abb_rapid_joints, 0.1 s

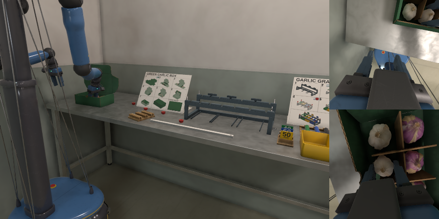R joints -28 8 77 15 -78 -65, 432 36 34, -1 29 -96, 100 1 0, 48. L joints -10 -33 138 -2 -93 9, 274 190 167, 21 0 -98, -1 -100 0, 55. Torso joints 821. Base. Camera -817 -1174 435, 87 41 -27, 43 -90 1
T_ROB_R: MoveAbsJ [-27.8,7.8,77.4,15.4,-77.9,-64.9], vmax, fine, tool0;
T_ROB_R: g_MoveTo 47.8;
T_ROB_L: MoveAbsJ [-9.5,-33.0,137.7,-1.8,-92.8,9.0], vmax, fine, tool0;
T_ROB_L: g_MoveTo 55.3;
Set_torso [821.2];
Set_base [0.0,0.0,0.0];

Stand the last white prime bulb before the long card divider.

T_ROB_R: MoveAbsJ [-27.8,7.8,77.6,15.4,-78.1,-64.8], vmax, fine, tool0;
T_ROB_R: g_MoveTo 62.8;
Set_base [0.1,0.0,0.0];
